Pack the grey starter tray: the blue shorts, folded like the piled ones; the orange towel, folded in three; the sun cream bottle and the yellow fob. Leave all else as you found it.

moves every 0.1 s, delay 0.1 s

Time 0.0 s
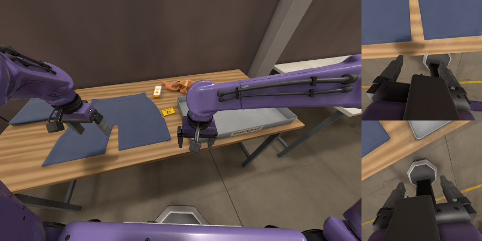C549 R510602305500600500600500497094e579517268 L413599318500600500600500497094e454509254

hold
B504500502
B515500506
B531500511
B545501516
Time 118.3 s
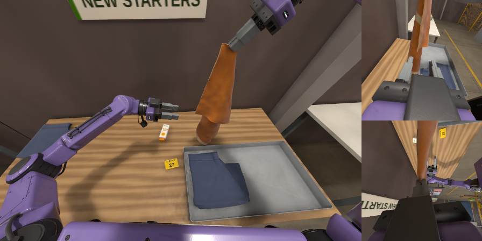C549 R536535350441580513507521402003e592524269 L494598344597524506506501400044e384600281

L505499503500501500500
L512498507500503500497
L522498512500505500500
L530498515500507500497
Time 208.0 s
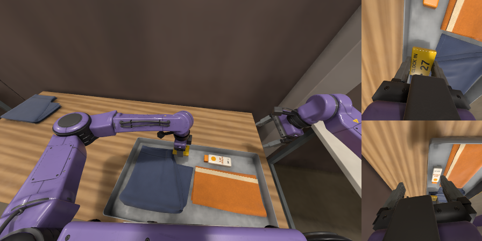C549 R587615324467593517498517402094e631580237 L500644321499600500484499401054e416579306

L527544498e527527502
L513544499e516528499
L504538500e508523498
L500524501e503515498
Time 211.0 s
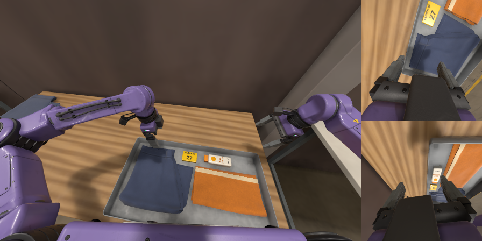C549 R587615324466593517498517402094e631580237 L469616323513599501500501400088e388569290

L437492507500495497500
L441495506500496498500
L451498505500496498500
L466499503
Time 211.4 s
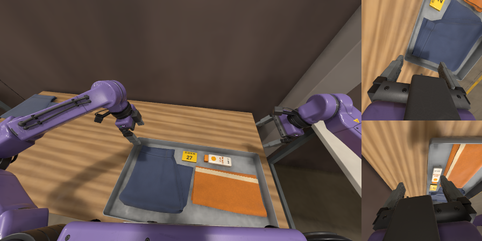C549 R587615324466593517498517402094e631580237 L452613326516599501505501400092e375571276

L481500502
hold
hold
hold
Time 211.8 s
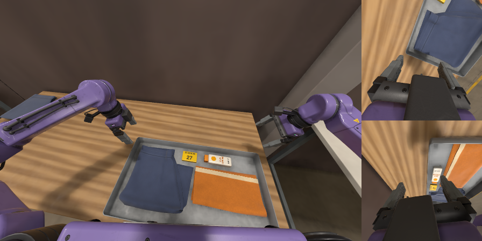C549 R587614324466593517498517402094e631580237 L443612326517598502508500400092e371572270

hold
hold
hold
hold
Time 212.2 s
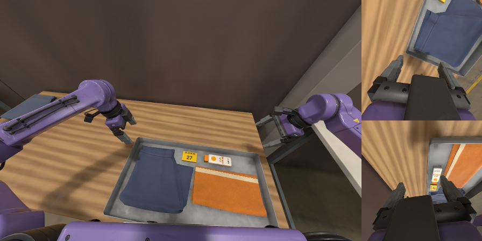C549 R587614324467593517498517402094e631580237 L443612326517599502508500400092e371571270

hold
hold
hold
hold
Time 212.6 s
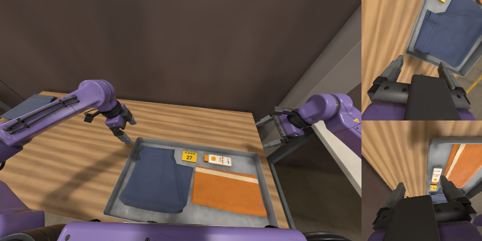C549 R587615324466593517498517402094e631580237 L443612326517599502508500400092e371571270

done
